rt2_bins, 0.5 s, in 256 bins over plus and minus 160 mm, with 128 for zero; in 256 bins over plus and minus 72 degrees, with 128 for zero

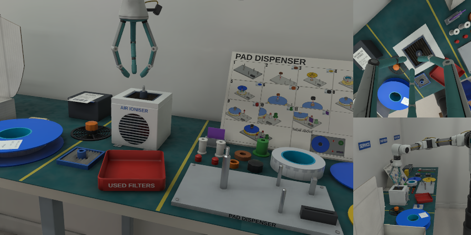R 644 -55 205, 9 0 -100, -90 -42 -8, 34, tips 0 -24 199, 20 12 199, -20 12 199. Base. Camera -164 -382 362, 92 22 -32, 25 -97 6

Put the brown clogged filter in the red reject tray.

0 129 119 92 128 131 128 223 128 133 128 124 125 128 133 125 128 128 128 128
